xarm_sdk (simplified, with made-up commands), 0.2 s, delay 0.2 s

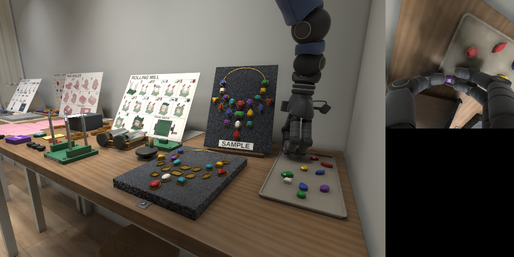R -30 -989 14, 6 8 -99, -76 64 1, 16, tips 0 -20 159, 15 19 160, -15 19 160. Base. Camera -388 -424 228, 84 -50 -23, -51 -86 -1
arm.set_servo_cartesian([-29.5, -989.5, 13.7, 179.6, 5.9, -130.2])
arm.set_gripper_position(91)
arm.move_thumb(0.0, -20.2, 158.8)
arm.move_index(15.2, 18.6, 160.4)
arm.move_middle(-15.2, 18.6, 160.1)
base.move(0.0, 0.0, 0.0)

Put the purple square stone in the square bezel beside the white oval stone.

arm.set_servo_cartesian([-29.3, -990.4, 9.7, 179.7, 5.8, -130.2])
arm.set_gripper_position(84)
arm.move_thumb(0.0, -17.6, 158.7)
arm.move_index(15.2, 16.2, 160.4)
arm.move_middle(-15.2, 16.1, 160.2)
